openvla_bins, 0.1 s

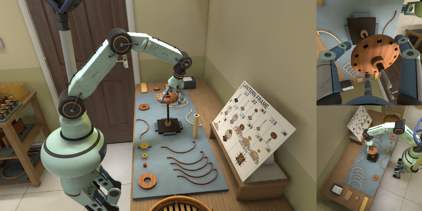R 77 -44 1244, -22 76 61, -87 -44 23, 122, tips 0 -56 149, 68 32 148, -69 33 148. Base. Camera 851, -5 -85 -52

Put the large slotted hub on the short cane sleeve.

129 140 135 128 128 128 193 128 128 128 128 128 128 128 128 128 128 128 128
